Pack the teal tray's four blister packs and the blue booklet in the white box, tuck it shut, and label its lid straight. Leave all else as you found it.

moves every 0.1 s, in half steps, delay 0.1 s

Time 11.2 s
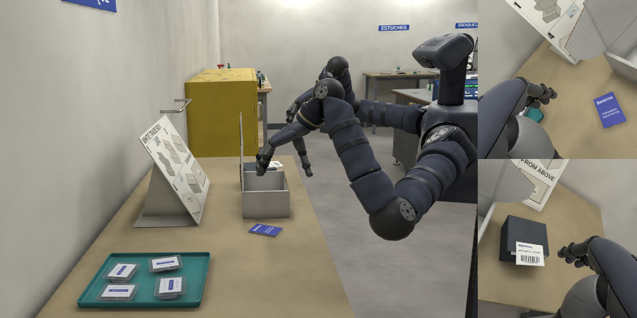C514 R558569644500600500405500532096t515488623i521606624m504606625r487607622l472604602e611565697 L527577522500600500595500468096t515512623i521394624m504394625r487393622l472396602e578591474

hold
R500498500 L500498500
R500490500e500490500 L500490500e500490500
R500480500e500480500 L500480500e500480500
R502472500e500472500 L502472500e500472500
R502466500e500466500 L502466502e500466500
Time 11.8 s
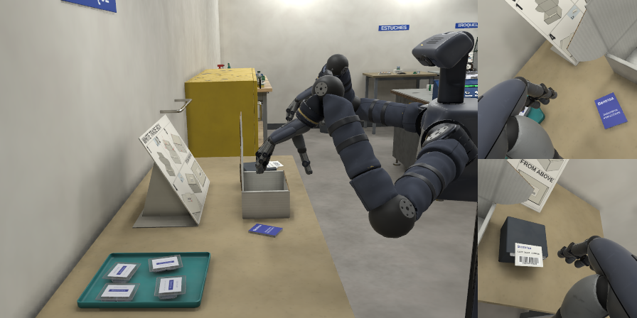C514 R558566644500600500405500532096t515488623i521606624m504606625r487607622l472604602e611561697 L526574522500600500595500468096t515512623i521394624m504394625r487393622l472396602e577587474

R500458500e500460500 L500458502e498460502
R500450500e498454498 L500450500e496454502
R500450500e498454498 L500450500e496454502
R500456500e500456500 L500456500e500456500
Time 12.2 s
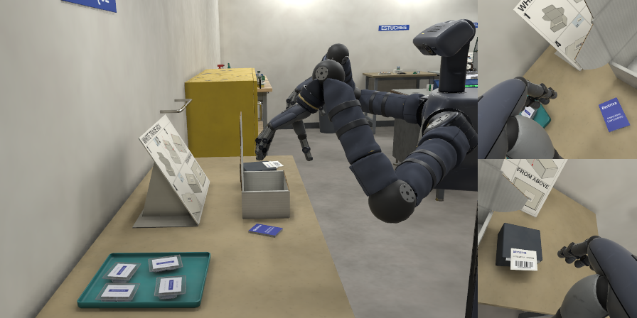C514 R558556644500600500405500532096t515488623i521606624m504606625r487607622l472604602e611551696 L526564522500600500595500468096t515512623i521394624m504394625r487393622l472396602e577577474

R500458500e500456500 L500456500e500456500
R500458500e500458500 L502456500e500458500
R500458500e500458500 L502458500e500458500
R502456500e500458500 L500458500e500458500
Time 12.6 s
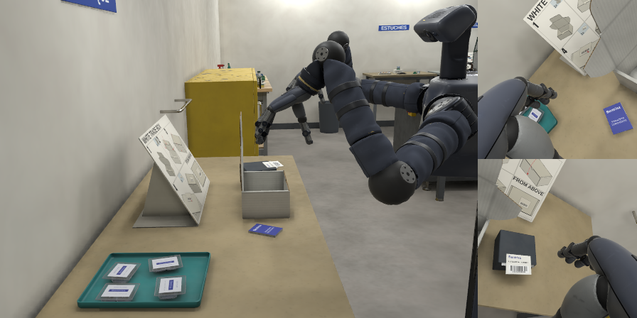C514 R558546644500600500405500532096t515488623i521606624m504606625r487607622l472604602e611542696 L527554523500600500595500468096t515512623i521394624m504394625r487393622l472396602e577568474

R502456502e500458500 L500456500e500458500
R500456500e500456500 L500456500e500456500
R500460500e500458500 L500460500e502458498
R500462500e500462500 L500462500e502462498
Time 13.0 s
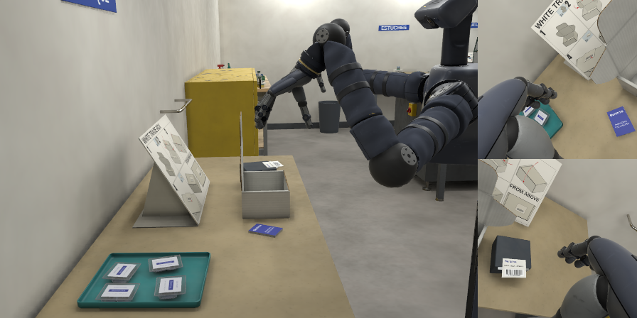C514 R558537644500600500405500532096t515488623i521606624m504606625r487607622l472604602e611532696 L527545522500600500595500468096t515512623i521394624m504394625r487393622l472396602e577558474

R500460500e500460500 L500460500e498462500
R500464500e500464500 L500462500e498464502
R500462500e500464500 L500462500e500464500
R500464500e500464502 L500466500e502464498
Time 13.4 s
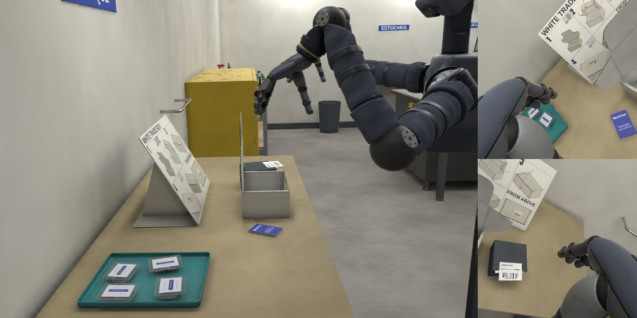C514 R558528644500600500405500532096t515488623i521606624m504606625r487607622l472604602e611524696 L526536522500600500595500468096t515512623i521394624m504394625r487393622l472396602e577550474

R502464500e500464500 L502464500e502464500
R502462500e500462502 L502462500e500462500
R500460500e500460500 L500460500e500460500
R500462502e500462500 L500462500e500462500
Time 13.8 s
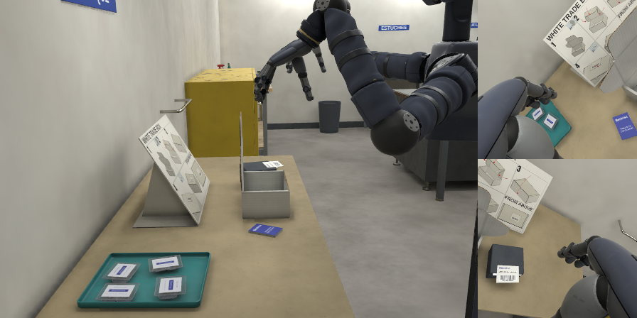C514 R559520644500600500405500532096t515488623i521606624m504606625r487607622l472604602e611515696 L527528522500600500595500468096t515512623i521394624m504394625r487393622l472396602e577542474

R500462500e500462500 L500462500e500462500
R500462500e500462500 L500462500e500462500
R500462500e500462500 L500460500e500462500
R500462500e500462500 L502462500e500462500
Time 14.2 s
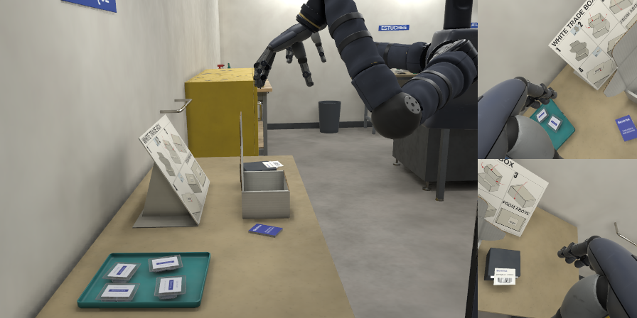C514 R558511644500600500405500532096t515488623i521606624m504606625r487607622l472604602e611507696 L526520522500600500595500468096t515512623i521394624m504394625r487393622l472396602e577533474

R502464500e500464500 L502464502e502464500
R502470500e502466502 L500470500e506466498
R500478500e502474504 L500478500e506474496
R500488502e502486502 L500488500e504486498
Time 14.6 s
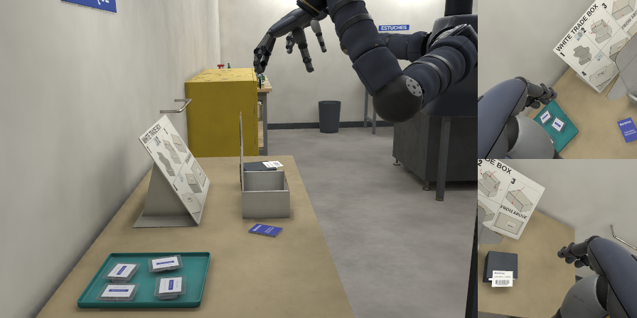C514 R559504644500600500405500532096t515488623i521606624m504606625r487607622l472604602e611500697 L527512522500600500595500468096t515512623i521394624m504394625r487393622l472396602e578526474

hold
hold
hold
hold
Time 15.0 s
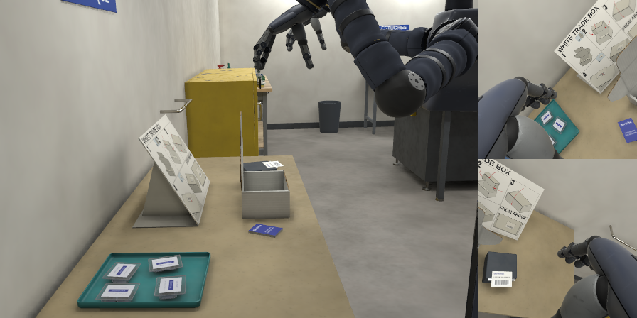C514 R558504644500600500405500532096t515488623i521606624m504606625r487607622l472604602e612499697 L526512522500600500595500468096t515512623i521394624m504394625r487393622l472396602e578525474

hold
L518510533504518504500e517496481
L533522568506536508500e534488464
L542526578508544510500e536486466
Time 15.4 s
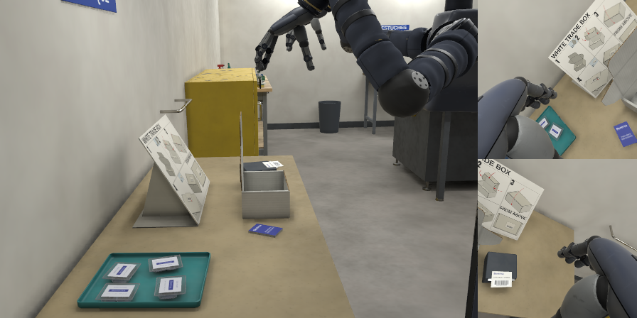C514 R558503644500600500405500532096t515488623i521606624m504606625r487607622l472604602e611499697 L530514530497600502590503456096t515512623i521394624m504394625r487393622l472396602e581524470

L542524578510544510500e523504481
L542526578510544510500e504528506
R498500500 L538526580510544510500e495540516
L536528580510544510500e489542527
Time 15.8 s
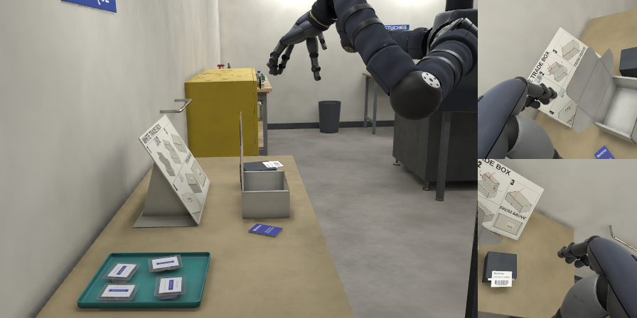C514 R559503644500600500405500532096t515488623i521606624m504606625r487607622l472604602e611499697 L539520547492599511569514429096t515512623i521394624m504394625r487393622l472396602e583528470

L538528578510544510500
L540526578510544510500
L537524572508540508500
L522514545506524506500
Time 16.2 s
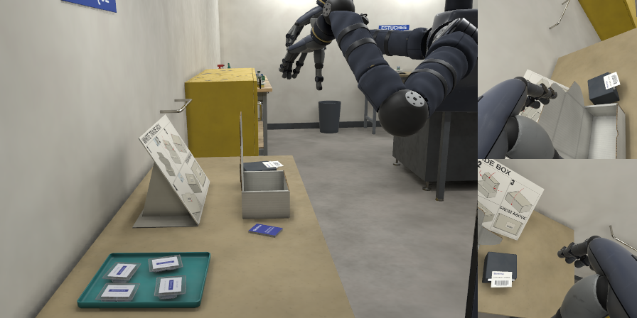C514 R559503644500600500405500532096t515488623i521606624m504606625r487607622l472604602e611499697 L547526565491597521542523412096t515512623i521394624m504394625r487393622l472396602e580537477

hold
hold
hold
hold
